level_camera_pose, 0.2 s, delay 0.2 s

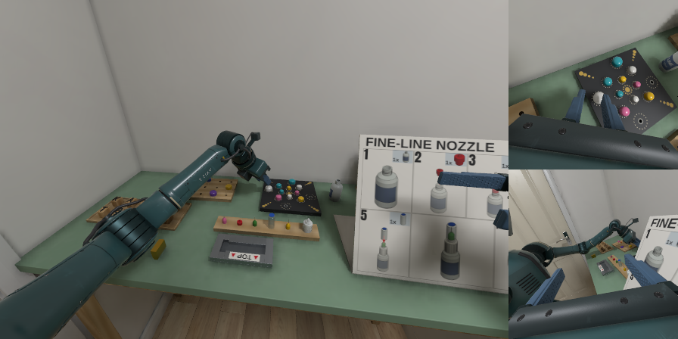R 296 150 214, -95 7 31, 32 12 94, 110. L 31 336 574, 44 78 44, 71 0 -71, 31. Base. Camera 1212, 0 46 89, 100 0 0
R574537304405507531532512594110 L508584394544578544571500429031 B500500500

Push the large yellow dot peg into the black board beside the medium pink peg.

L487582396547574547570500429031
